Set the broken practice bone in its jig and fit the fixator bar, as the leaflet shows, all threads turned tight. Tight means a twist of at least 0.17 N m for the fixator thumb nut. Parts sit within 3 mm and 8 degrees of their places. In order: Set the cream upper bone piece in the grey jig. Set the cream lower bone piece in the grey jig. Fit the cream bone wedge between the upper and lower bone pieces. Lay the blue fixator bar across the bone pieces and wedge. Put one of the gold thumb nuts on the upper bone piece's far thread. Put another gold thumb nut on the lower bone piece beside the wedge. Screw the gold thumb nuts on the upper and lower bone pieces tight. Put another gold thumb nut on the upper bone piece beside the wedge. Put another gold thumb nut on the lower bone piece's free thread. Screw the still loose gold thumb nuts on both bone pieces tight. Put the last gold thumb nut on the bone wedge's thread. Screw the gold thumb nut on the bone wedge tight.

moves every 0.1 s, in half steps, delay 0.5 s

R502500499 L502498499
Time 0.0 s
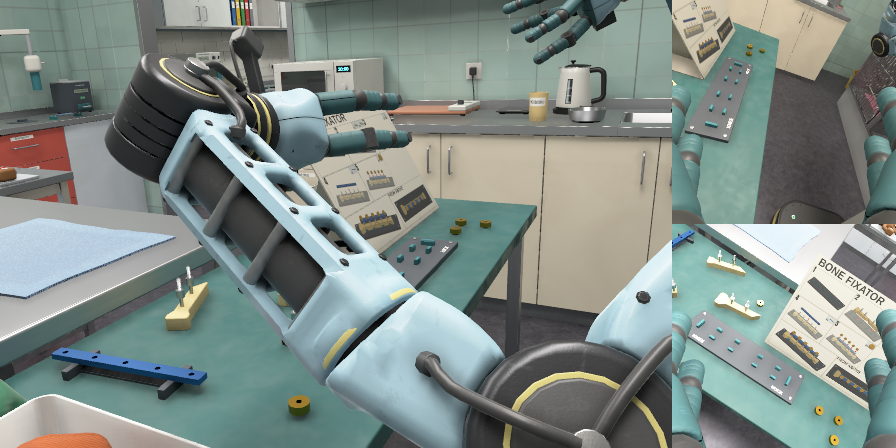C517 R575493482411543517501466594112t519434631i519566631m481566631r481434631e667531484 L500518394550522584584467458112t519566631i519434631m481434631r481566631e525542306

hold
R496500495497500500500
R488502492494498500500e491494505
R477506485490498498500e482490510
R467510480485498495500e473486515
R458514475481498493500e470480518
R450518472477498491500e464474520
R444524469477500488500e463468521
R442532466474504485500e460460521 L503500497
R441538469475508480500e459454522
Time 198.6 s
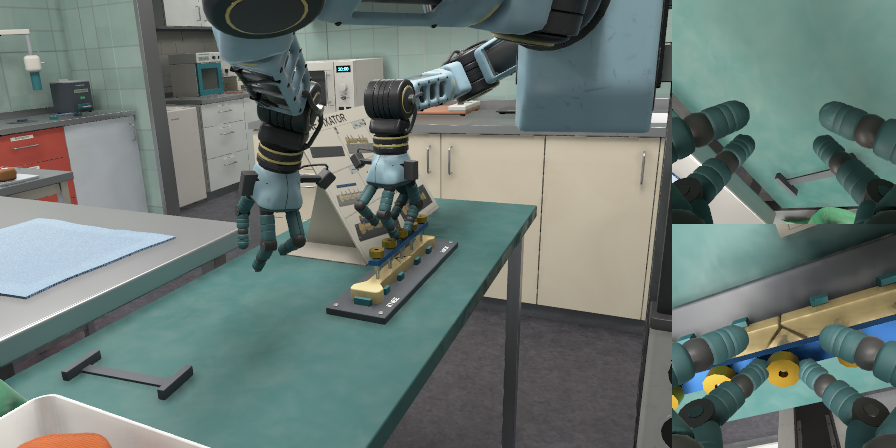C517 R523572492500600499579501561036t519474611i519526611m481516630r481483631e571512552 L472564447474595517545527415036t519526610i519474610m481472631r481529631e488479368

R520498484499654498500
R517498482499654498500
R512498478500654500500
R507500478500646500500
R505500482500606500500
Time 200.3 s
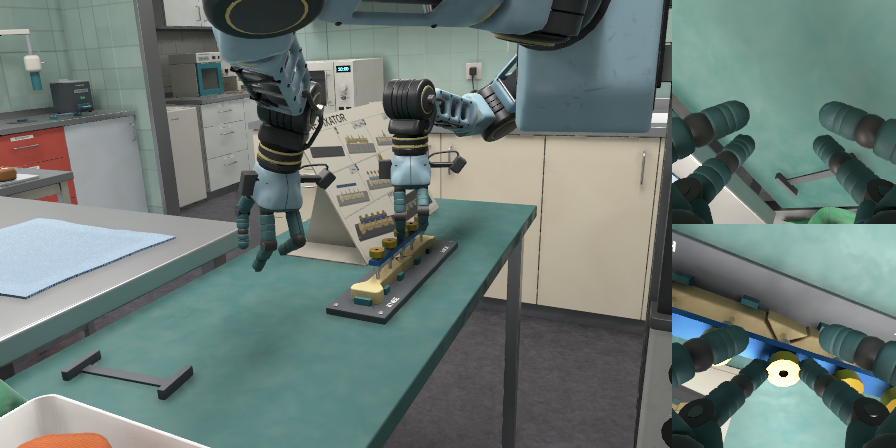C517 R531572488500600500488500401036t519474611i519526611m481517630r481482631e581530544 L472564447474595517545527415036t519526610i519474610m481472631r481529631e488479368

hold
hold
R502498506500454500500
R500496514500406500500
R497496521500368500500
R494496523500356500500
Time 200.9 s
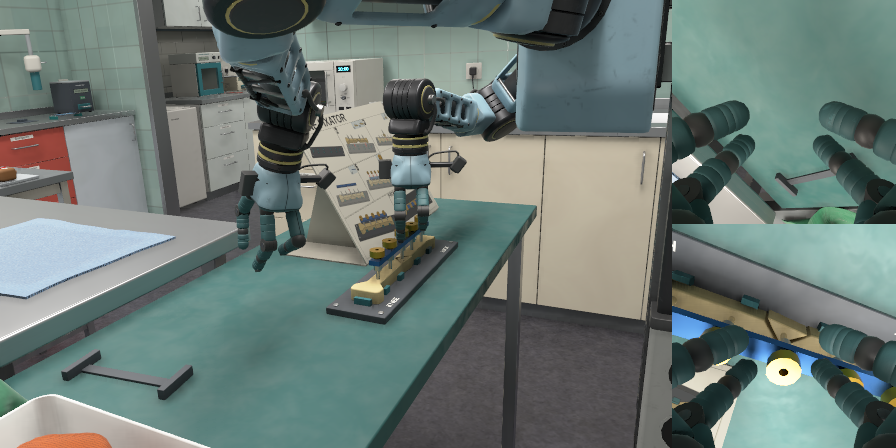C517 R531572488500600500488500401036t519474611i519526611m481526631r481474631e581530544 L472564447474595517545527415036t519526610i519474610m481472631r481529631e488479368

R489498519500354500500
R485498517500352500500
R482498512500352500500
R481498508500352500500
R479498502500352500500
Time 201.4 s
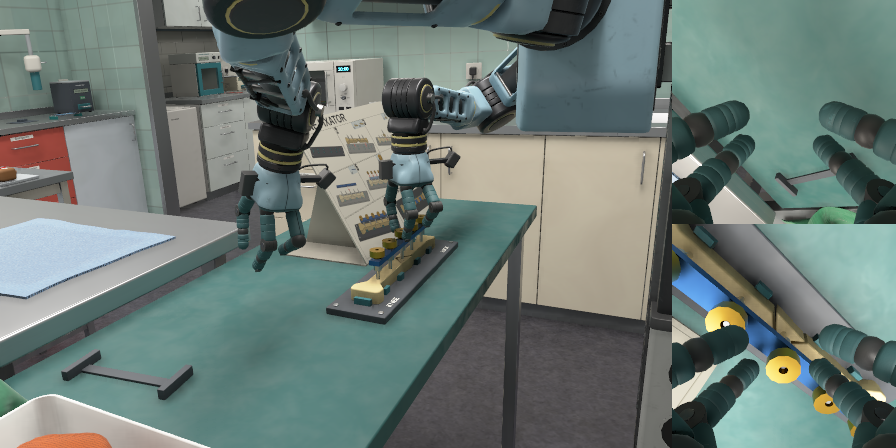C517 R530572490500600500538500407036t519474611i519526611m481526631r481474631e580526547 L472564447474595517545527415036t519526610i519474610m481472631r481529631e488479368

R479498497498354501500
R481500493498354501500
R482500491498352501500
R486498486501352502500
R488498482501352502500
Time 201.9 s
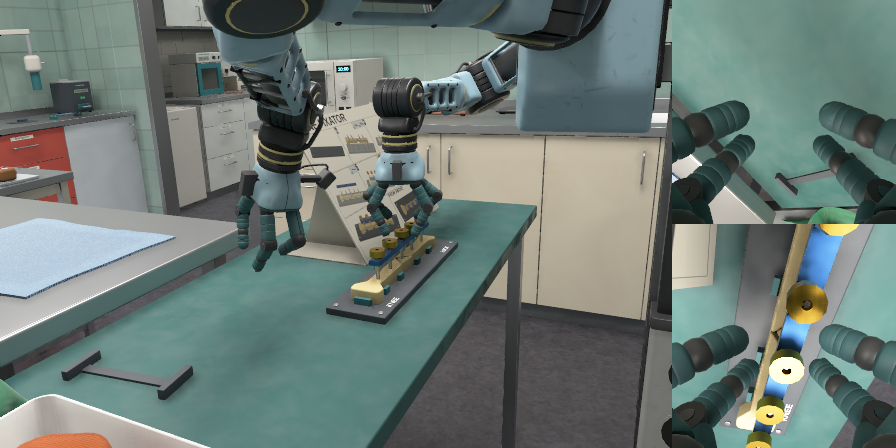C517 R527571493500600500599500487036t519474611i519526611m481526631r481474631e576518551 L472564447474595517545527415036t519526610i519474610m481472631r481529631e488479368

R493498478501352502500
R497498478500352500500
R502498477498352501500
R507498478500354500500
R513500479500354500500
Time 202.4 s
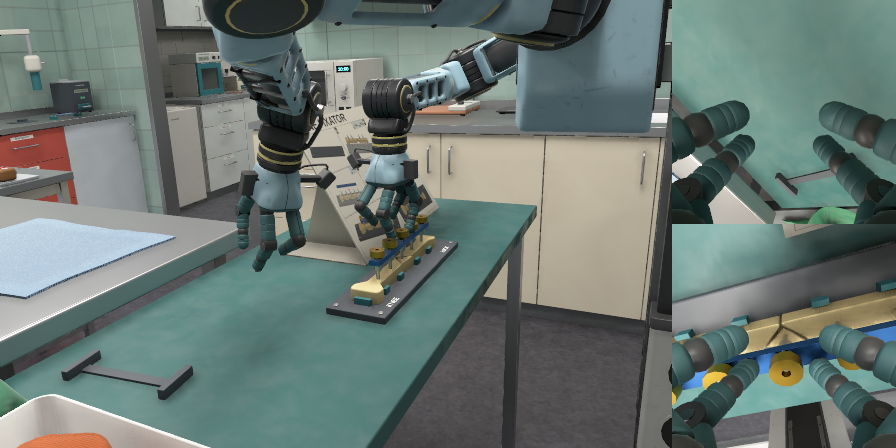C517 R522571491500600500560500580036t519474611i519526611m481526631r481474631e570511551 L472564447474595517545527415036t519526610i519474610m481472631r481529631e488479368

R517500482500352500500
R520500484499352498500
R521498488500352500500
R524498493500352500500
R526498499500352500500
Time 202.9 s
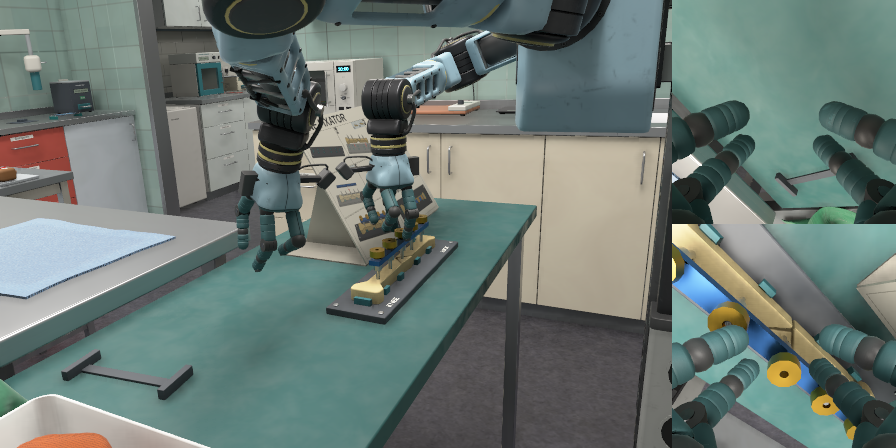C517 R522571486500600500459499591036t519474611i519526611m481526631r481474631e565506549 L472564447474595517545527415036t519526610i519474610m481472631r481529631e488479368

R527500504499354498500
R524504508500362500500
R516504506500400500500
hold
R506500501
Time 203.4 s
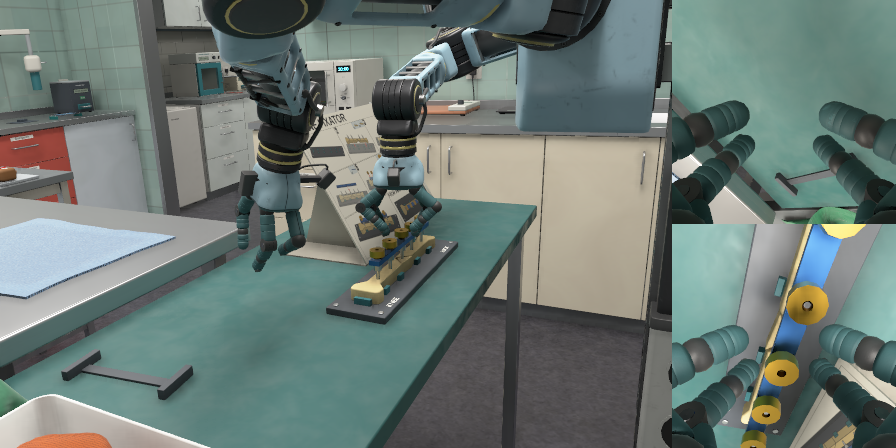C517 R526571484499600500400499509036t519474611i519526611m481526631r481474631e562501549 L472564447474595517545527415036t519526610i519474610m481472631r481529631e488479368

hold
hold
R503498501500500500500
hold
Rm500490501r500510501
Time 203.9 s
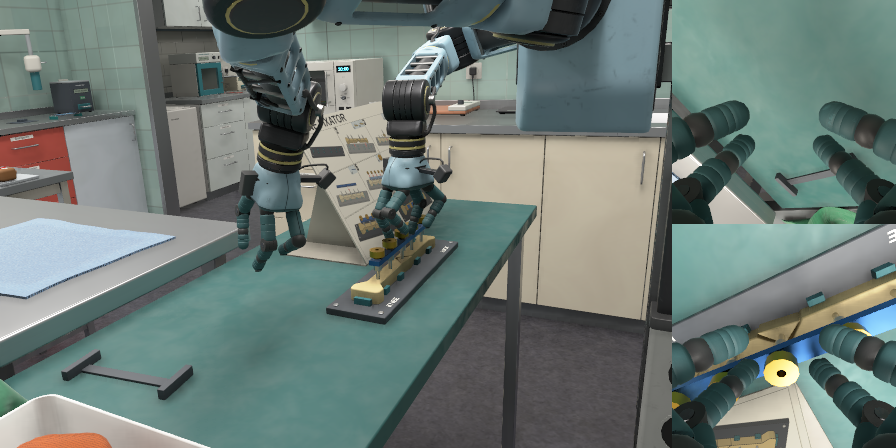C517 R529572485499600500421499438036t519474611i519526611m481526631r481474631e562496550 L472564447474595517545527415036t519526610i519474610m481472631r481529631e488479368

Rm500481494r500519494
Rm500481494r500519494
Rm500482493r500518493
Rm500482493r500518493
hold
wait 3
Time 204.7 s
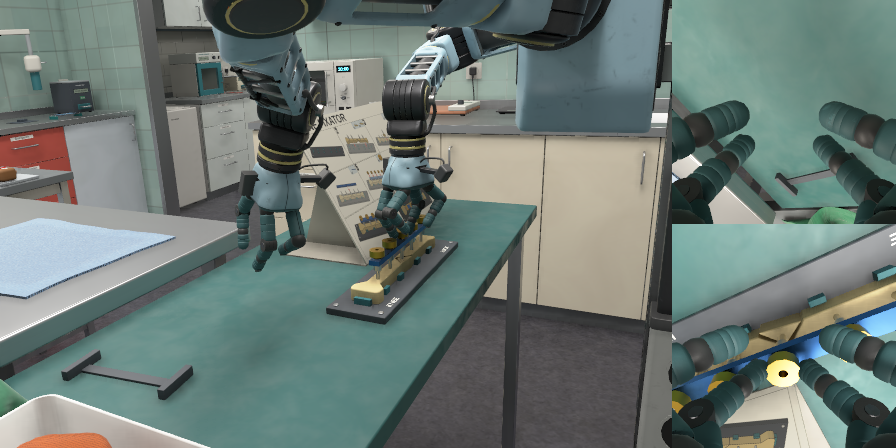C517 R529572485500600500422500438036t519474611i519526611m481517630r481482630e562496550 L472564447474595517545527415036t519526610i519474610m481472631r481529631e488479368

hold
R495498496500546500500
R488498493500594500500
R481500493500632500500
R479500497500644500500
R479498502500646500500
R480498506500646500500
R482498509501646502500
R485500513501648502500
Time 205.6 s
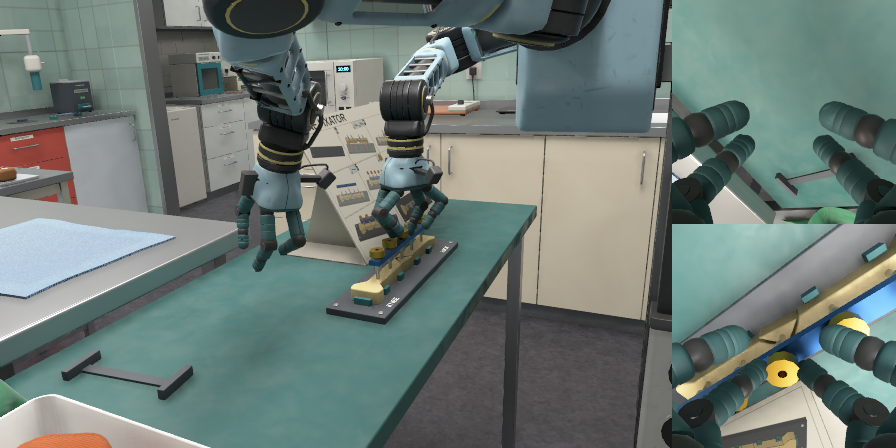C517 R528572484500600500407500464036t519474611i519526611m481516630r481482631e562497550 L472564447474595517545527415036t519526610i519474610m481472631r481529631e488479368

R487498516501648502500
R492498520500648500500
R496500522500648500500
R500498522500648500500
R505498521501648502500
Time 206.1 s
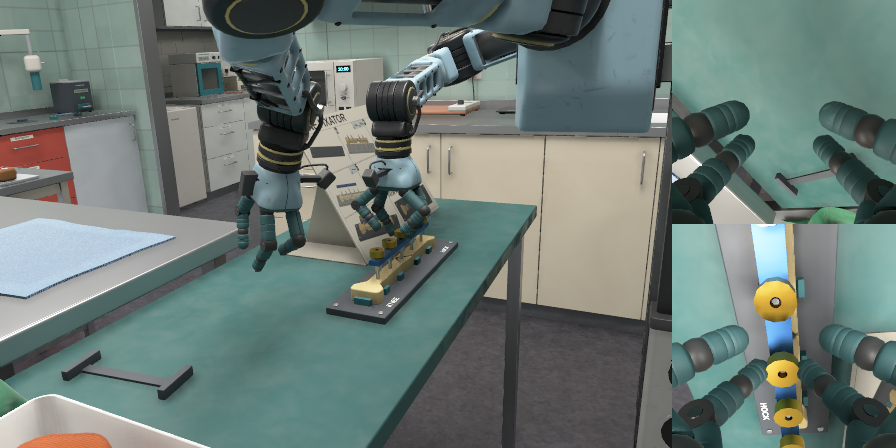C517 R523572485500600500422500563036t519474611i519526611m481516630r481482631e563503549 L472564447474595517545527415036t519526610i519474610m481472631r481529631e488479368

R511500519501648502500
R514500517501648502500
R517500515500648500500
R521500510500646500500
R523500506500648500500
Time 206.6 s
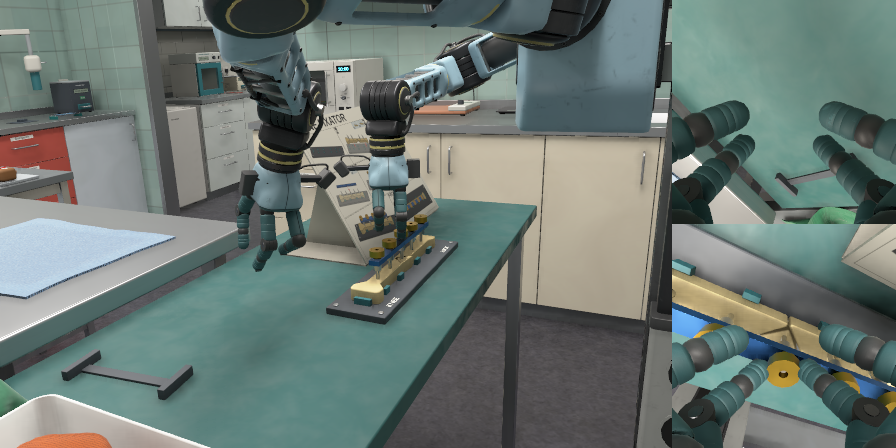C517 R522572489501600500517500599036t519474611i519526611m481516630r481482630e567508550 L472564447474595517545527415036t519526610i519474610m481472631r481529631e488479368

R526498502500648500500
R525498498500648500500
R524500493500648500500
R521500488500648500500
R519500485500648500500
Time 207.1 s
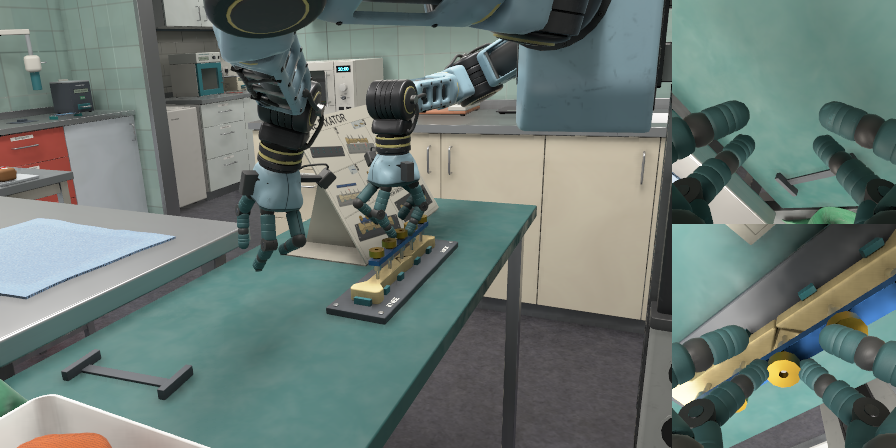C517 R525572493500600500594500534036t519474611i519526611m481516630r481483630e573514552 L472564447474595517545527415036t519526610i519474610m481472631r481529631e488479368

R515500480500648500500
R512500478500648500500
R507500478500640500500
R504498485500600500500
R502498492500554500500
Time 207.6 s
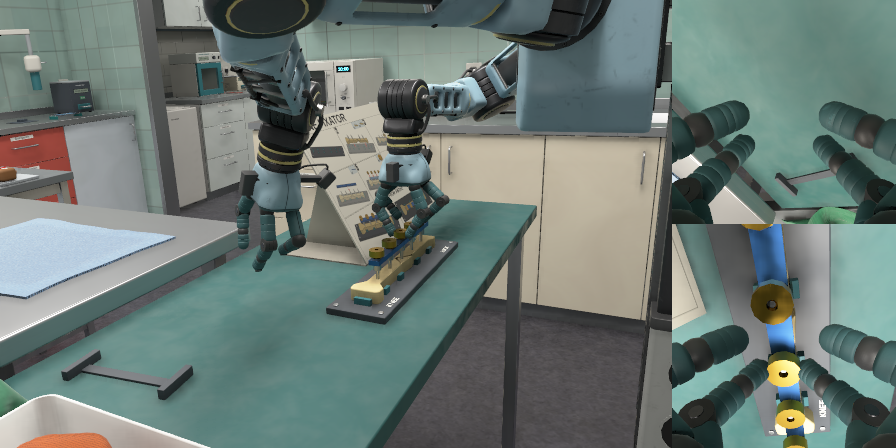C517 R529572492500600500575500434036t519474611i519526611m481516630r481483631e579521550 L472564447474595517545527415036t519526610i519474610m481472631r481529631e488479368

hold
hold
R503500501
hold
Rm500511500r500489500
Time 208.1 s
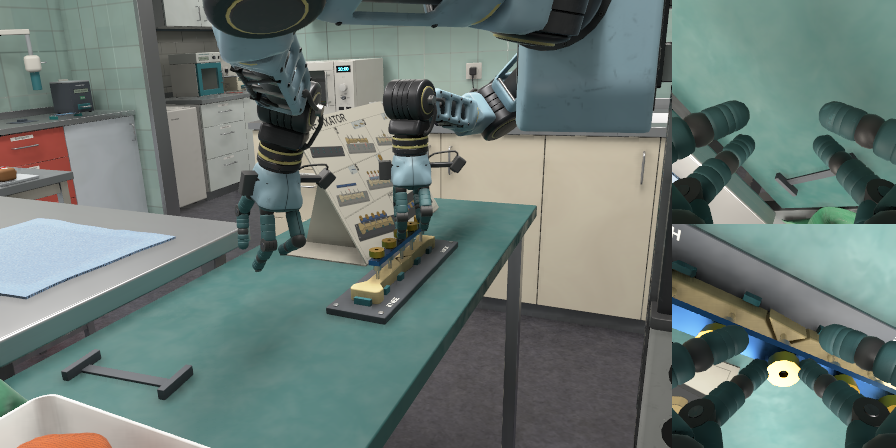C517 R531572488500600500492500400036t519474611i519526611m481516630r481483631e581530544 L472564447474595517545527415036t519526610i519474610m481472631r481529631e488479368

Rm500510499
Rr500489499
Rm500508500r500493500
Rm500502501r500499500
Rm500500501r500502501
Rr500503501
hold
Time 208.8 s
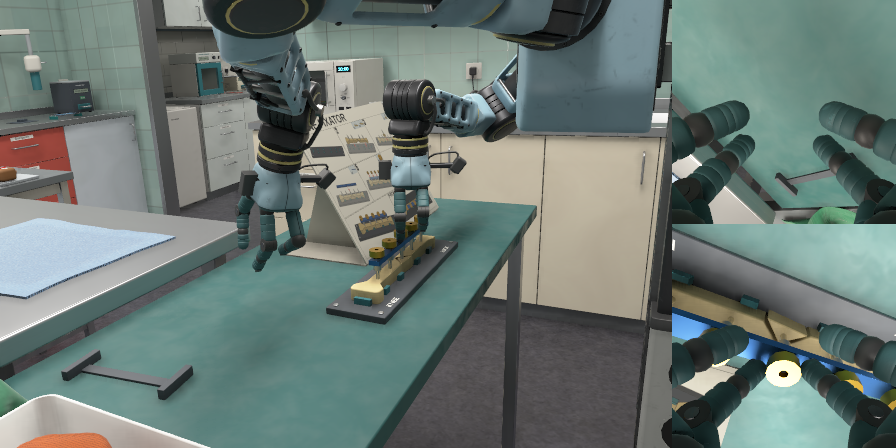C517 R531572488500600500488500401036t519474611i519526611m481521630r481477630e581530544 L472564447474595517545527415036t519526610i519474610m481472631r481529631e488479368

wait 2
R503496508500454500500
R500494514500406500500
R497496521500368500500
R493498522500356500500
R489498519500354500500
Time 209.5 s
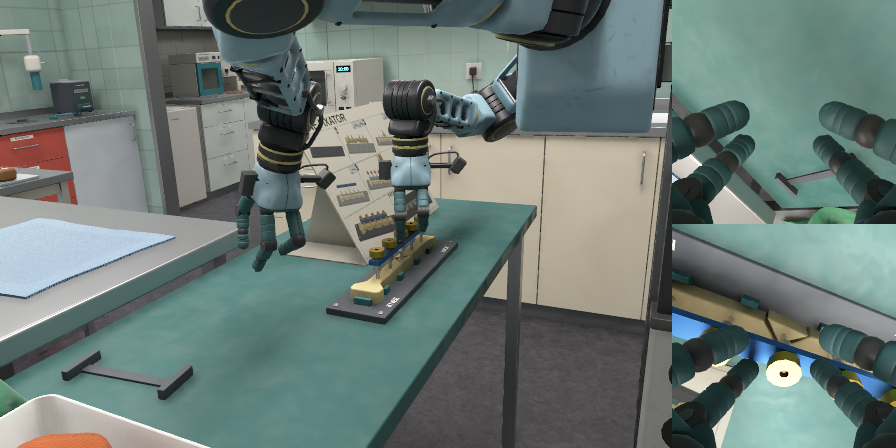C517 R531572488500600500488500401036t519474611i519526611m481526631r481474631e581530544 L472564447474595517545527415036t519526610i519474610m481472631r481529631e488479368

R487498516500354500500
R483498511500354500500
R481498508500354500500
R479498505500352500500
R478498500498352501500
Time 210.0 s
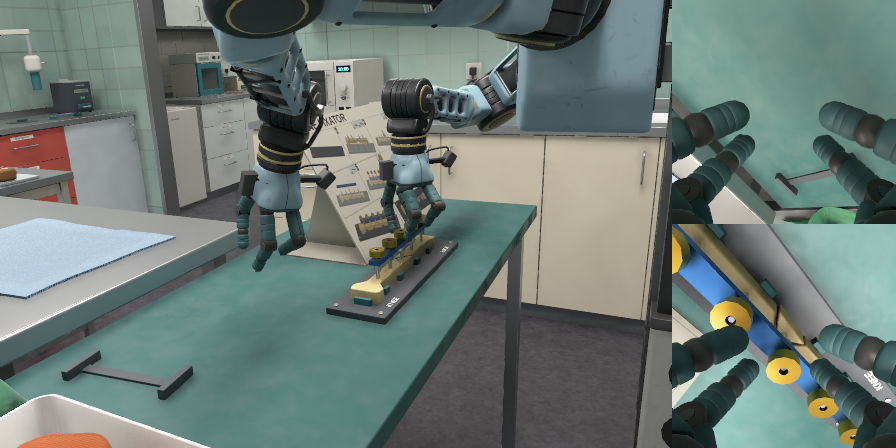C517 R530572491500600500548500412036t519474611i519526611m481526631r481474631e580525548 L472564447474595517545527415036t519526610i519474610m481472631r481529631e488479368

R479500495498352501500
R482498488499352503500
R486498483501352502500
R488498482501352502500
R493498478500354500500
